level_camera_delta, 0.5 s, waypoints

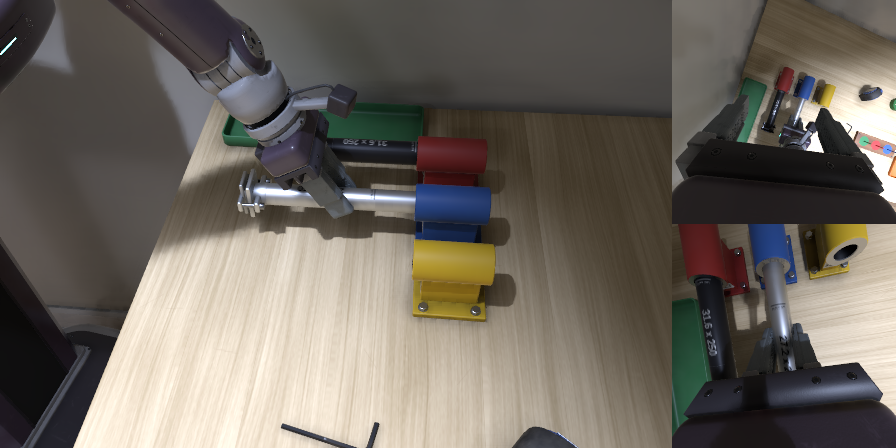R -14 539 533, 50 87 -6, -11 0 -99, 26. L 16 238 611, 47 88 3, 7 0 -100, 94. Camera 1407, -3 74 67, 100 4 0

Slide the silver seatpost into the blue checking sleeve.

R541499496500500500474 L501501500
